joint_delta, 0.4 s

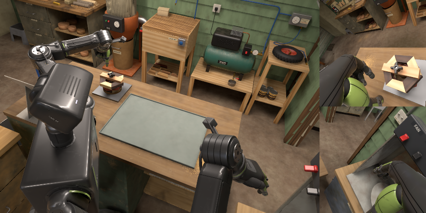R joints 114 46 -74 100 -98 98 -127, 490 -198 430, 0 0 -100, 100 0 0, 96, tips 15 -12 123, 21 106 124, 4 106 125, -13 107 122, -28 104 102. L joints 69 128 -64 105 67 -90 82, 137 702 288, 0 1 -100, 22 -97 -1, 25, tips 15 -19 124, 15 -75 125, 7 -44 74, -10 -40 66, -21 -39 59. Torso joints 473. Base. Camera 185 -458 991, 18 72 -67, 98 -19 7

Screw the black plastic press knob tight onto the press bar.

done
